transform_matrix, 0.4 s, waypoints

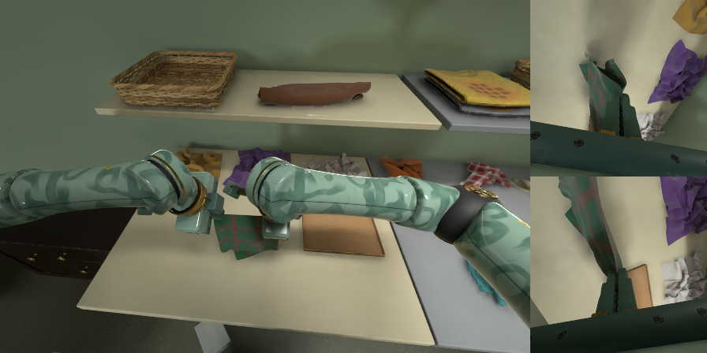R 402 10 998, 38 1 -93, 93 2 38, 2. L 397 145 1001, 37 -16 -91, 93 2 38, 2. Base. Head 6 46. Camera 135 8 1409, 69 7 -72, 10 -99 0
right matrix: -0.019 0.927 0.375 0.402 1.000 0.015 0.013 0.010 0.006 0.375 -0.927 0.998; gripper: 0.002
left matrix: 0.043 0.926 0.375 0.397 0.987 0.018 -0.159 0.145 -0.154 0.377 -0.913 1.001; gripper: 0.002
base: 0.000 0.000 0.000
head: 0.101 0.800

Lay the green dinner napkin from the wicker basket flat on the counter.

right matrix: -0.018 0.927 0.375 0.401 1.000 0.015 0.012 0.018 0.005 0.375 -0.927 0.997; gripper: 0.000
left matrix: 0.042 0.926 0.375 0.398 0.987 0.019 -0.157 0.145 -0.153 0.377 -0.914 1.006; gripper: 0.003
